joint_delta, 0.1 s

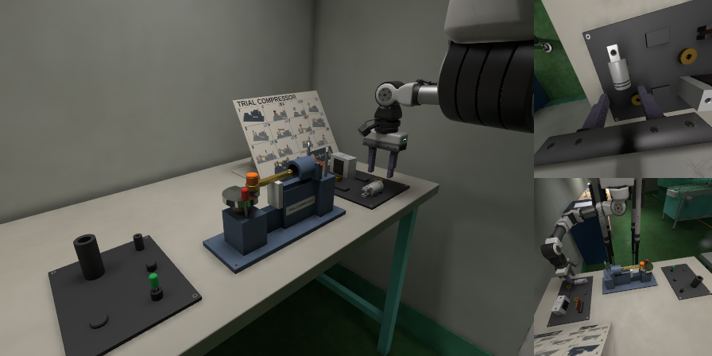R joints 97 82 -94 103 82 -88 92, 590 -350 65, -1 1 -100, 100 7 0, 51. Torso joints 688. Base. Camera 123 402 382, 75 -54 -38, -59 -81 -2

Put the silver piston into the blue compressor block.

R501498498501496502501500
